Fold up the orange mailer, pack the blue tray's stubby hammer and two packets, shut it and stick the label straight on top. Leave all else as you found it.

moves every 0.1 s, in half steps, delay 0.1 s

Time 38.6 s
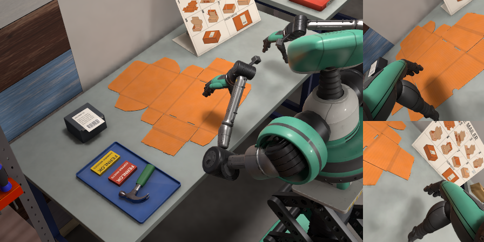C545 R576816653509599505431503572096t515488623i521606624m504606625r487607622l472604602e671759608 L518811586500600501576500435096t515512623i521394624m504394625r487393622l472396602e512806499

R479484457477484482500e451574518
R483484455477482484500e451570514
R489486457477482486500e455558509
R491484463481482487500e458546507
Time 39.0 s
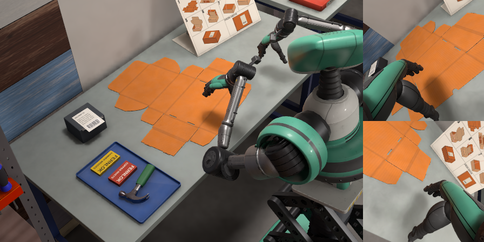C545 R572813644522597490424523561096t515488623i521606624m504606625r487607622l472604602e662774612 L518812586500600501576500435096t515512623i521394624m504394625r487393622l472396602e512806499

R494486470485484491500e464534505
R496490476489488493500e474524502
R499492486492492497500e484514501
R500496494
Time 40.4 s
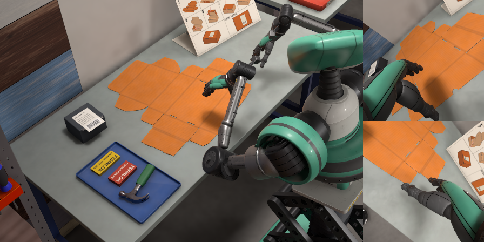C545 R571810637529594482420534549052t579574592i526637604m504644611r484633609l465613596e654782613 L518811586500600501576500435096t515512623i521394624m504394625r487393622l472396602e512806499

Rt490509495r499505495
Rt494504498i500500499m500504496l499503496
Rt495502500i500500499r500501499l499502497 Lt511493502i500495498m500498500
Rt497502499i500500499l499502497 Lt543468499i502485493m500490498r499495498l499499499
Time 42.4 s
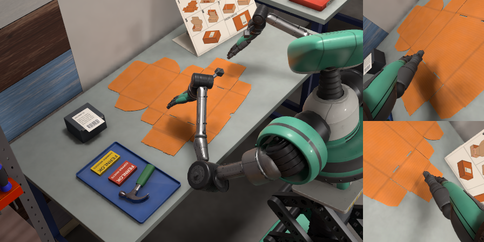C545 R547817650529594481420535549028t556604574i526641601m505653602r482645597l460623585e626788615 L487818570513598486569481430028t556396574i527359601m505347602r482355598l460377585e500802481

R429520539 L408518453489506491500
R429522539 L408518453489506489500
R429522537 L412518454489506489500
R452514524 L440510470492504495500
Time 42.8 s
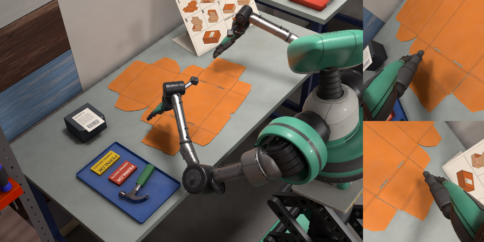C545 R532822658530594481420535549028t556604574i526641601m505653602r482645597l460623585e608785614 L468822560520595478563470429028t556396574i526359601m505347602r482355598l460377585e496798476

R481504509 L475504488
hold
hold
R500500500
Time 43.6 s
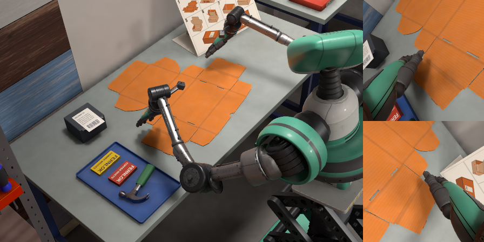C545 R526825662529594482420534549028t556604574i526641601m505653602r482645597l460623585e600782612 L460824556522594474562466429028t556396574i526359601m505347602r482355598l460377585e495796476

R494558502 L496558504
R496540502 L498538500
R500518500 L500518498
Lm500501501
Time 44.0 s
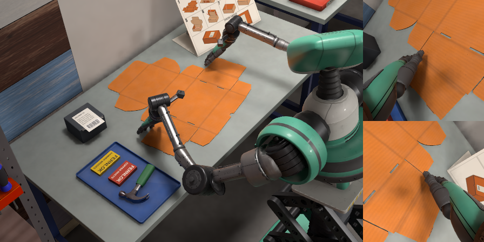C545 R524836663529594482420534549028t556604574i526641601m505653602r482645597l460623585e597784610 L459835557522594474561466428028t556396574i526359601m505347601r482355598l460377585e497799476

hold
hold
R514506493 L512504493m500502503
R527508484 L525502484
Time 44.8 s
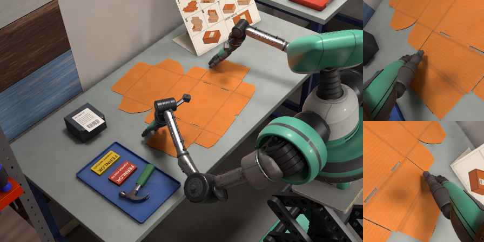C545 R531837657528595483420532550030t556604574i526641600m504657597r482645597l460623585e609791611 L465835552521595475561468427030t556396574i526359600m504344599r482355598l460377585e498802469

R559502452496504498500i501503495m500495507 L540500465i500497495m501505506e503502460
R559502454496506496500i500503495m500494507 L538500465498504496500i500499499m501505506
R557502454498506496500i500500499m500494508 L538502465498506496500i500500499m501505506
R557502452498506496500m500492509 L537502463
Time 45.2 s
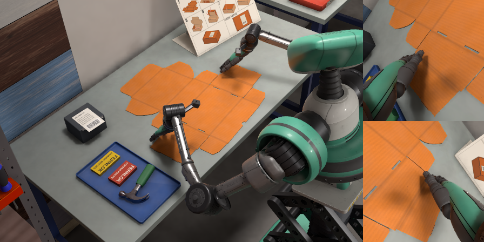C545 R543837648527595482422532553030t556604574i527642599m504657598r482645597l460623585e626795612 L473835545520595474558468425030t556396574i527358599m504345600r482355598l460377585e499804460

R559502452496506496500 L539502463496504498500
R559504452496506496500i500503497m500492508 L540500465496506498500i500497496m502506506
R559504452i500504495 L540502465498506496500i500496495m502506506
R559504452496504496500i500503496 L540502465498506496500m502505505
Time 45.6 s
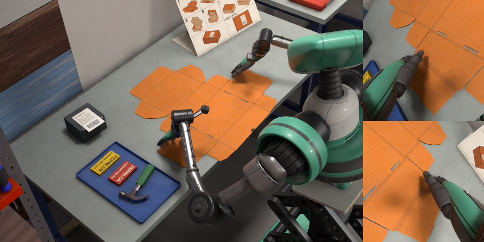C545 R554837638526595481424532556028t556604574i527640602m504655600r482645597l460623585e641796611 L480835538518595473555468423028t556396574i527360602m504346601r482355598l460377585e501804452

R559504452496506496500i500503496 L539502463m501505505
R559504450496506496500 L539502463496504498500
R559504452496506494500i500503496m501493508e562460496 L539502463496506498500
R559504452 L540502465498506496500
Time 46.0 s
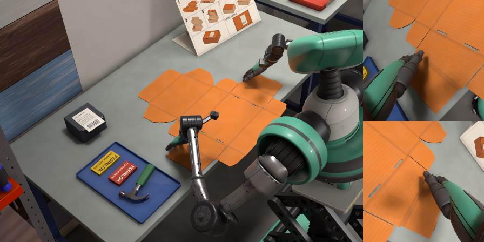C545 R565837628525595480426532559029t556604574i526641600m504654601r482645597l460623585e655791609 L488835531518595473553468422028t556396574i526359600m505347602r482355598l460377585e503803443

R559504452496504496500i501503496 L540500465498506496500m501505506
R555504454496506496500i501503497m500492509 L536500465
R538504469i500500499m500491509 L524502478
R517504485i500500499 L511502491496502498500m501504505
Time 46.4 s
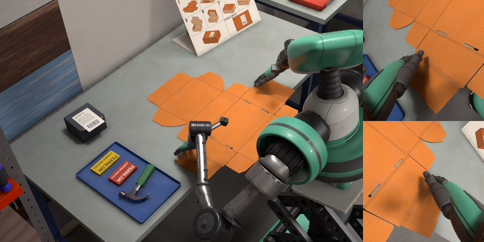C545 R576837619524595480428532561030t556604574i527642599m505655600r482645597l460623585e667778608 L495835524517595472550467420028t556396574i526359600m504347602r482355598l460377585e505801435

Ri500501498m499491509
Ri500502498 Lm501504504
R504500496 L500498498500502498500m501506506
R493484486500498500500 L494480500502506498500
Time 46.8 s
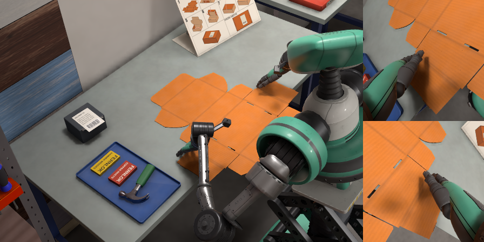C545 R577837617524595479428532562030t555604574i527643597m504654601r482645597l460623585e669775608 L497835523517594472550467420028t556396574i526359600m504347603r482355598l460377585e505801434

R480470473502496506500m500492509 L484462503508512497500m502503503
R465482456507494514500m501497503 L478468502516520499500m500498498
R455502439511492517500m500505495 L476492498520528501500m499495495
R453516429514492521500m500507493 L474504498524532502500
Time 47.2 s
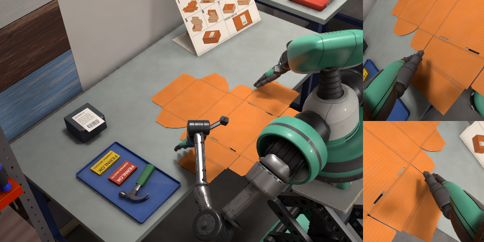C545 R573833613520596483425526561026t555604574i527644597m504646610r482645597l460623585e668777608 L494830524515596476542472414026t556396574i526359600m506351607r482355598l460377585e504798432

R451518431514492523500m500506494 L474506498526530502500m499498497
R451520431514492523500m500503497 L474506496526530502500
R451520431514492523500 L474508496524530502500
R453522431514492523500 L474508498524530502500
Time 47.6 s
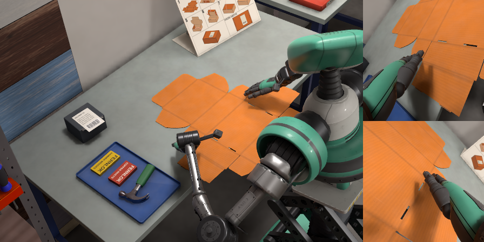C545 R562837598505600493419508557029t555604574i527644597m504653603r482645597l460623585e664790605 L488831524510599491521489403028t556396574i526359600m504347603r482355598l460377585e507793423

R453522431514492523500 L474508498524530502500
R451520433514492523500 L474508496524532502500
R451520433516490523500 L474508496524532502500
R453522433516490523500 L474508498524530502500
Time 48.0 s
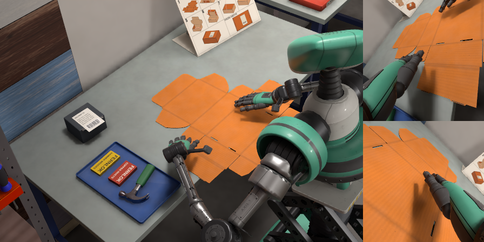C545 R551842584489599503415489552030t555604574i527644597m504653602r482645597l460623585e659805597 L483832524508599507499507400028t556396574i526359600m504347602r482355598l460377585e510793420

R453522433514492523500e475550454 L474508498524530502500
R451520433514492523500e473546454 L474508498524532502500
R453522435514492523500e474542452 L474508498524530502500
R462530451511494519500 L480506499518524501500
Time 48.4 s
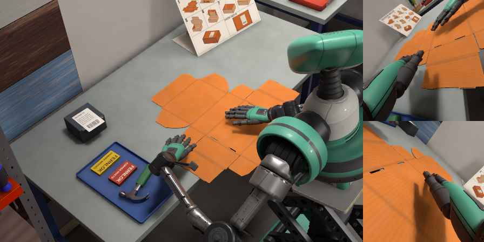C545 R540846570473595513416470544030t555604574i527644597m504653602r482645597l460623585e653816587 L477834524510597523476525406028t556396574i526359600m504347602r482355598l460377585e512799423

R476540468509496515500 L486504499512516501500
R487548485507498510500 L494502500506508502500
R496550496505500508500 L496500504502504500500
R494530506511500515500 L489498521506512498500
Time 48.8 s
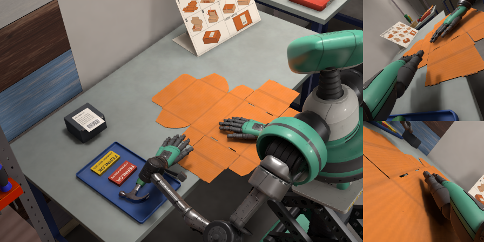C545 R534854562462591518418458539030t556604574i527644597m504653602r482645597l460623585e651822579 L474835524513594532464534413028t556396574i526359600m504347602r482355598l460377585e511802427

R493512509518500523500m500500499 L479498540510522495500
R489508511522500524500m500499500 L462500553512520493500
R489506513526500528500e501504490 L448500556510512493500
R487504515528502530500 L442502552506504496500
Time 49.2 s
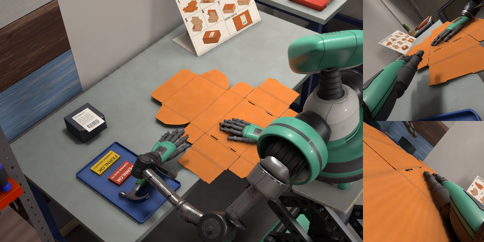C545 R532856564449582527425442533030t555604574i527644596m504654601r482645597l460623585e653822576 L470834531520591536456541420028t556396574i526359600m504347602r482355598l460377585e506805439

R487504515528502530500m500500501 L445504546504502498500
R487502515528500530500t501499501 L460504533504500500500
R487500515528500530500 L479502520502500500500
R487500515528502530500 L497502514502500500500
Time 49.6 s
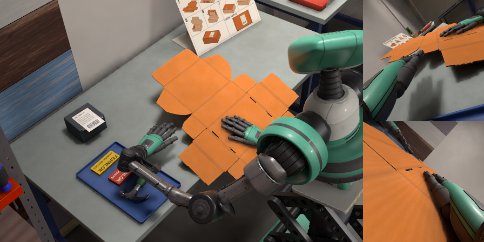C545 R529855566433562541440422520030t555604574i527644596m504654601r482645597l460623585e652823575 L459835541523589539455545423028t556396574i526359600m504347602r482355598l460377585e500804456

R487498515526502528500 L510502521502502498500
R489500513519502519500m500500499 L529502542502504498500
R491502511511502511500 L549500565502508498500
Rm500499500 L562500580504508500500
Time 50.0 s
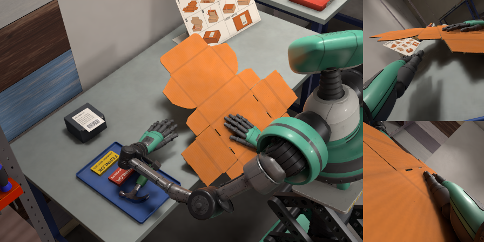C545 R527852568423541549456410507030t555604574i526644596m504654601r482645597l460623585e647824575 L461835546525588540454547425028t556396574i526359600m504347602r482355598l460377585e500805459

Rt501498501 L566500585504508500500
Ri501499500r500499501 L568502587502510498500
Rm500500501 L566500587502510498500e510506549
R497508510500502496500t503498501 L560498576502508500500e507502542
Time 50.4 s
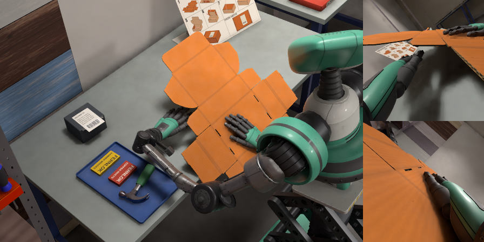C545 R527852568422539550458409506030t554604574i527644596m504653601r482645597l460623585e647825575 L476835563528587539449549429028t556396574i526359600m504347602r482355598l460377585e503808468

R499510508495502490500t505498501i500499501 L551492561500506500500
R500514506489504481500t505498501i499500501 L530488532496506502500
R502518506482504473500 L513488507492504507500
R504520504478502470500t500499501i499499501 L500496496492504507500
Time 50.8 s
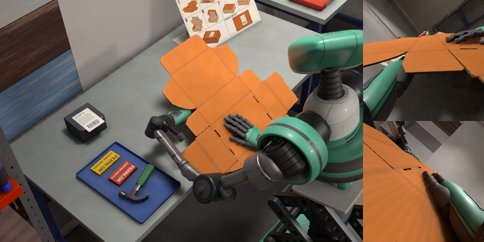C545 R527853567425546547452413510031t557603574i527644596m504654601r482645597l460623585e649824575 L487833576530588537445547431028t555396575i526359600m504347602r482355598l460377585e504808476

R506522504475502466500t500499501i499499502e518496497 L498504496492504507500
R508522501475502464500t500499501i499498503m500497503l500499500e512496499 L500508496490504507500
R510522499473502462500t500500502i499497504m500496505l500499501e508496501 L503508492491504509500t505500497
R510522497471502462500t503498502i500498503l500498502 L507512489491504509500
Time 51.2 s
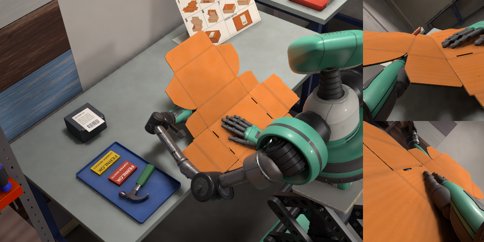C545 R530855565436567539437426523033t556604573i527646594m504657598r482647594l460624583e653823574 L486834574526592530441540430028t550396577i526359600m504347602r482355598l460377585e502807476

R512522497471500462500r501496505 L511516487491504509500t507500496
R514520497471500462500t500499502i500497503m501494507 L515518483491506509500
R514520495473500464500r501496506l500498503 L520518478492506507500t508501496
R510518497482500471500i499497503m501494507r500495506 L532514470496504504500t507501496
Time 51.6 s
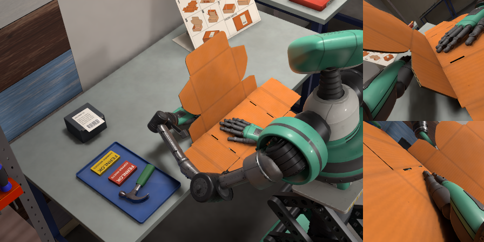C545 R533857563452584525423446535032t557604574i527646595m504656599r482647595l460624584e654822575 L488838572520595523437530428027t550395576i526359600m504347602r482355598l460377585e502806474

R506516500491500483500t498500502i499496504m501494506r500495506l500498503 L543510461498502502500t509502497
Ri499496504r500497504l500499501 L549516458t510502497
Rt498500502m501494506l500498502 L545526461
Ri500496504l501498502 L528522474t510503499
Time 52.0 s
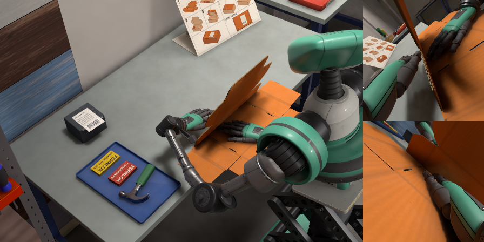C545 R534857562460590518419456538030t557603575i527644596m504654601r482645597l460623586e653822576 L496841565518596520436527428026t551394573i526359600m504347602r482355598l460377585e504810465

Rt500499501i500496505m500494506l500499501
Rt499500501i500496505r501496504 Lt511504500
Rt500500501m499495506 Lt512505501
Rt499500501i499497503m499495506r500497503 Lt512505501
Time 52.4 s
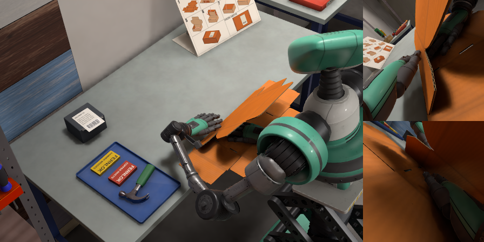C545 R534857561459589519419455538029t556604575i527643597m505652603r482645598l460622586e653822576 L499843562519596520436528428025t550393571i526359600m504347602r482355598l460377585e506811461

Rt499500501r500497502l501500500 Lt513505501
Rm499497504 Lt514506502
Rt501499501i500497503m499498503 Lt514507502
Rr501496504l500500499 Lt516509502
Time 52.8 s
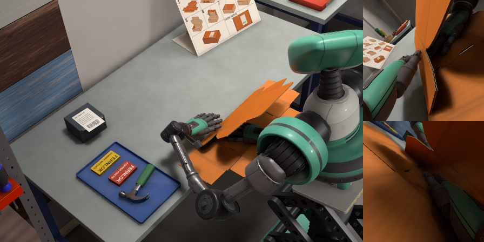C545 R534857561459589519419455538029t556603575i526643597m505652604r482644598l460622586e653822576 L499843562519596520437528428025t551393572i526359600m504347602r482355598l460377585e506811461

Rt501499500i500497504 Lt517509503
Rt501500500m498498502 Lt514508504
Rt499500500r500496505 Lt514508504
Ri499497503l500500501
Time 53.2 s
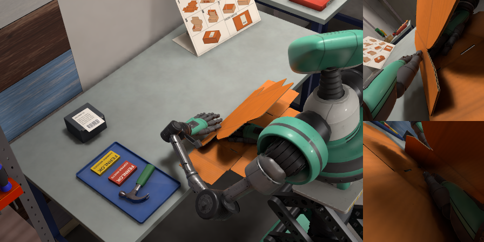C545 R534857561459589519419455538029t556604575i527643597m506652604r483644598l461622585e653822576 L499843562520596520437528428027t553395573i526359600m504347602r482355598l460377585e506811461

Rm497499501 Lt514508503i500501500
Rm496499501r499497503l499500500 L502510496t515508502
Rt500501500m496500501 Lt513507503
Li501495494
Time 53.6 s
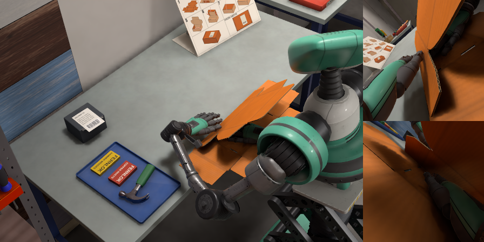C545 R534857561459589518419455537029t554604575i527643597m506652603r483645598l460623585e653822576 L499843562520596520437528428027t554396574i526361603m504347602r482355598l460377585e506811461

Rt501500500m495500500 Lt512506503
Rt501499500m495498502r499497504 Lt511506502
Rm495496504 L500508498
Rt502499500m495496504 L487498511t513508502
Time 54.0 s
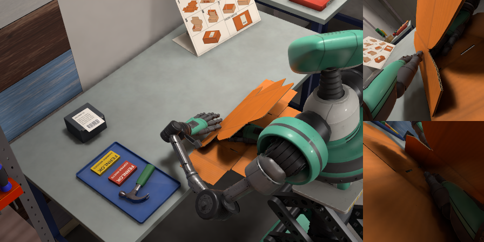C545 R534857561459589519419455537029t554605574i527644597m506653603r483645597l460623585e653822576 L499843562520596520437529428027t553395574i527359601m504347602r482355598l460377585e506811461

Rm494500499 L470488524t512507502
Rm494500498r499498502 L458488531t511507501
Rt501499501m494500499 L454492535t506504501
Rm495495504 L451502538t503502501
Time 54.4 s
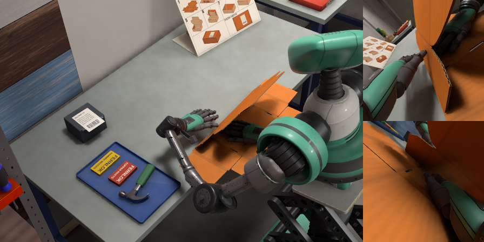C545 R534857561459589519419455537029t555604574i527643597m504654602r482645598l460623585e653822576 L494840566519596520436528428033t563401576i527359600m504347602r482355598l460377585e504809468

Rm496495503r500497503 L450512534t500500501
Rm496499499 L442520506500496502500t499499500
L436520477500490502500t495496498
Ri500497504m497498500l501499501 L454514473t493495498i499500500
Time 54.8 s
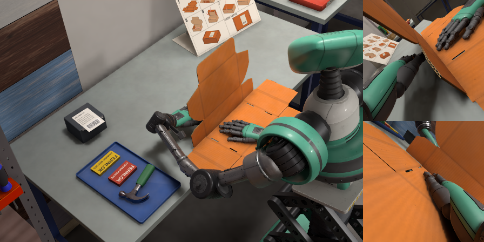C545 R534857562459590518419455537030t555604574i526644596m503654601r482645597l460623585e653822576 L483842571519596520436528428034t564402577i527359600m504347602r482355598l460377585e502805477

Rm499497502 L481506489t492495498i499500500
Rm500498501
Ri500497504 Li500500499
Ri500497503m501498502r500496504
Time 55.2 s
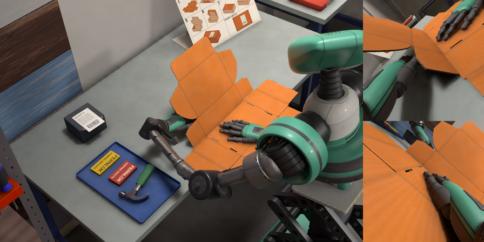C545 R534857562460590518419456538030t555604574i527644596m501653600r482645597l460622585e653822576 L477844568517596521439527426028t557397575i526360602m504347602r482355598l460377585e501805476

Rt500500501m502498503 Li501499499
Ri500496504r500496505 Lt501500500
Rt500499501i500496505m502498503r500496505 L498502500i501494493
Ri500497503m503498503l500500501
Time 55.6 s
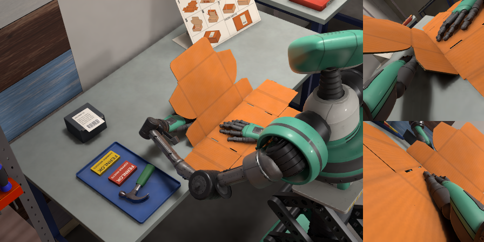C545 R534857562460590518419456538030t556604574i527644597m502653600r482645597l460622585e653822576 L477844568517596521439527426027t556396574i526361602m504347602r482355598l460377585e501805476

Ri500496504m503498504 Lt499500500
Ri500497503l500499502 Lt499500500i500500499
Rt500500501i499496504m503496505l499500500
R502514502i499497502m503497504 L483502483500498500500
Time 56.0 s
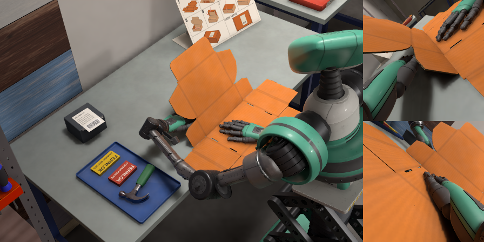C545 R534857562459589518419455538030t554604575i527643597m503653601r483645597l460623585e653822576 L477844568517596521439527426029t556396574i526359600m504347602r482355598l460377585e501805476

R502508502t499500500i499497502 L454504451498492500500i500496495
R502498504t500500499i499498501 L432504425496488502500
R502488502i499499500m503498503l501500500 L428500415496490502500
R502480502i499500498r499497502 L432496413494492504500e482480449
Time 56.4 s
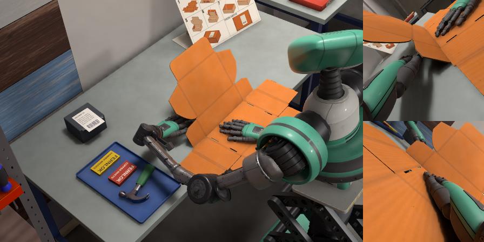C545 R534856562460590518419456538029t554604575i527642599m504653603r483644599l460623585e653822576 L469844559516597521442526423028t555396574i526360601m504347602r482355598l460377585e500804470

R502474502498500494500t501500500i500502496m500501500r499498501 L435494410494490504500i501497496
R503472492498502496500m498502498r500503497e492500505 L454486415494492504500
R508476473498506498500m498502497 L488472423494494502500
R512478451500508500500m499500499r500503497 L525456432492496505500
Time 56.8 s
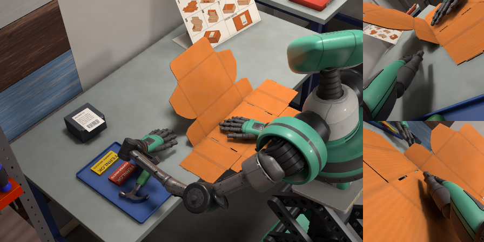C545 R534851561463591517418459539028t556604574i526641600m506652604r482641601l461623585e651822577 L456843541512598519447522418028t555396574i526360601m504347602r482355598l460377585e497800459

R517482435500510500500 L556446438492498505500
R517482427500512500500m500499500r500501499 L570440443494500502500
R517484425500514500500m500503496 L574438444494500502500
R514488443500510498500m500504495e488516449 L559450458
